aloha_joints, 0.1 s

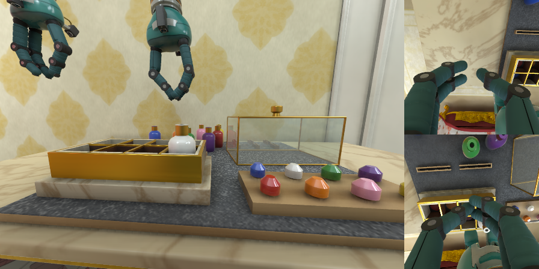R joints 146 27 -86 74 -63 94 -13, 472 93 968, 0 -7 -100, 1 -100 7, 0, tips 0 -6 145, 12 4 147, -12 5 146. L joints 149 98 -95 99 -67 105 -57, 465 375 1020, 0 0 -100, -1 -100 0, 13, tips 0 16 146, 12 -14 147, -12 -14 147. Torso joints 338. Base. Head 5 8. Camera 182 8 918, 99 9 -14, 9 -100 0
[2.603, 1.705, -1.654, 1.730, -1.171, 1.838, -0.997, 0.10, 0.000, 0.016, 0.146, 0.012, -0.014, 0.147, -0.012, -0.014, 0.147, 2.554, 0.469, -1.501, 1.292, -1.107, 1.641, -0.226, 0.00, 0.000, -0.006, 0.145, 0.012, 0.004, 0.147, -0.012, 0.005, 0.146, 0.338, 0.000, 0.000, 0.000, 0.087, 0.140]

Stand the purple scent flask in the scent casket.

[2.603, 1.705, -1.654, 1.730, -1.171, 1.838, -0.997, 0.10, 0.000, 0.016, 0.146, 0.012, -0.014, 0.147, -0.012, -0.014, 0.147, 2.552, 0.470, -1.499, 1.290, -1.106, 1.642, -0.228, 0.00, 0.000, 0.005, 0.140, 0.012, -0.004, 0.143, -0.012, -0.002, 0.143, 0.338, 0.000, 0.000, 0.000, 0.086, 0.139]
